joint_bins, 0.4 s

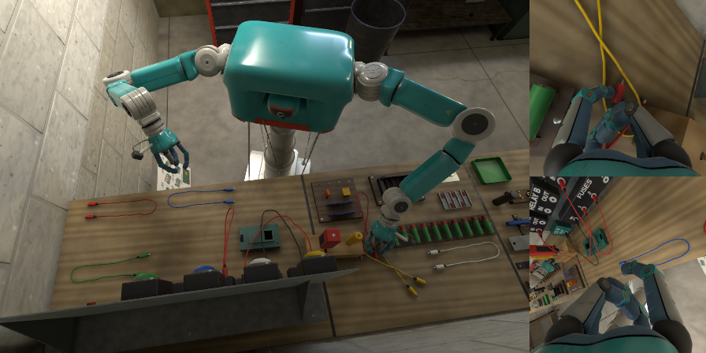R joints 41 73 -8 124 -87 83 25, 432 -281 1109, 43 43 -79, -73 -35 -59, 0, tips 0 22 80, 15 0 123, 0 -7 98, -15 0 123. L joints 86 80 -115 110 -141 33 84, 524 406 878, 60 1 -80, 80 0 60, 0, tips 0 -22 80, 15 0 123, 0 8 98, -15 0 123. Torso joints 445. Base. Camera 755 34 1860, -41 -6 -91, -17 98 1

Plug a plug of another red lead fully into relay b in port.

128 128 128 128 128 128 128 0 128 128 128 128 128 128 128 128 128 128 128 128 126 119 137 131 129 161 159 0 128 128 128 128 128 128 128 128 128 128 128 128 128 128 128 128
